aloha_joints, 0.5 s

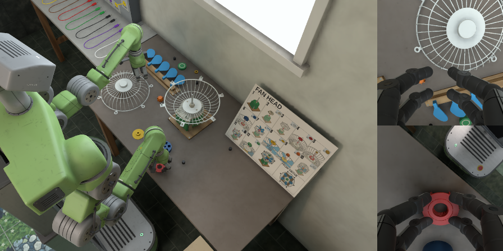R joints -20 -48 73 76 135 126 24, 351 -101 15, 0 0 -100, -65 76 0, 22, tips 19 -18 146, 18 20 146, -18 19 147, -18 -18 147. L joints 10 1 78 34 60 -147 -60, 545 279 160, 0 0 -100, 33 94 0, 20, tips 19 18 147, 18 -18 146, -18 -18 147, -18 18 147. Torso joints 727. Base. Camera 35 -659 1350, 35 40 -84, 75 -66 0
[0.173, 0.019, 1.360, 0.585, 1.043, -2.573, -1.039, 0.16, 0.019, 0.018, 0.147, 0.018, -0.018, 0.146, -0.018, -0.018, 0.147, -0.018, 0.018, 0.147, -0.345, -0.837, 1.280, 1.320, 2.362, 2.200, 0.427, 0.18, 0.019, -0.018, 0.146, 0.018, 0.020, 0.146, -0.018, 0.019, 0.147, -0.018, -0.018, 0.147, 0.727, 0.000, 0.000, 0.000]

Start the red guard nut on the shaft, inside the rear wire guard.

[0.174, 0.020, 1.354, 0.587, 1.040, -2.570, -1.042, 0.16, 0.019, 0.018, 0.147, 0.018, -0.018, 0.146, -0.018, -0.018, 0.147, -0.018, 0.018, 0.146, -0.356, -0.830, 1.443, 1.268, 2.226, 2.404, 0.149, 0.06, 0.019, -0.009, 0.143, 0.018, 0.007, 0.142, -0.018, 0.006, 0.142, -0.018, -0.004, 0.141, 0.728, 0.000, 0.000, 0.000]
